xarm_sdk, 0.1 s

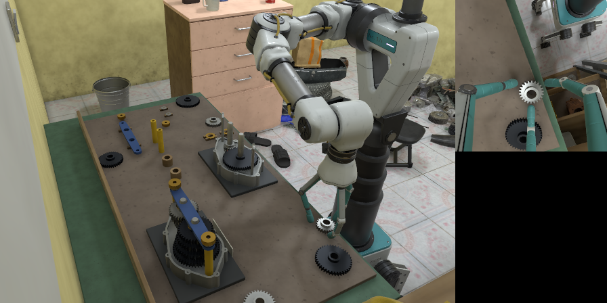R 388 292 876, 0 0 -100, -71 70 0, 57, tips 0 -35 200, 30 18 200, -30 17 200. Base. Camera 870 830 1563, -31 -76 -57, -93 37 1
arm.set_servo_cartesian([388.3, 291.6, 875.8, 179.9, -0.1, -134.7])
arm.set_gripper_position(277)
arm.move_thumb(0.0, -35.2, 199.6)
arm.move_index(30.3, 17.5, 199.7)
arm.move_middle(-30.0, 17.2, 199.8)
base.move(0.0, 0.0, 0.0)

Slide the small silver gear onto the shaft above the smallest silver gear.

arm.set_servo_cartesian([388.1, 291.6, 873.0, 179.9, 0.0, -134.7])
arm.set_gripper_position(280)
arm.move_thumb(0.0, -35.9, 199.7)
arm.move_index(30.6, 17.7, 199.7)
arm.move_middle(-30.3, 17.4, 199.9)
